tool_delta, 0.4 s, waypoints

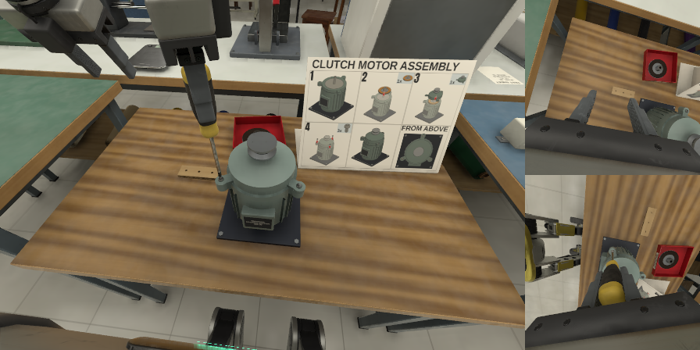R -78 155 247, 0 100 0, -31 0 95, 29. L -272 171 384, 3 91 40, 100 0 -8, 56. Base. Head 6 51. Camera 489, 0 78 63, 100 0 0

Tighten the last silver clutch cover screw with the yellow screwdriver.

R500501500500500391471 L500500500 B500500500
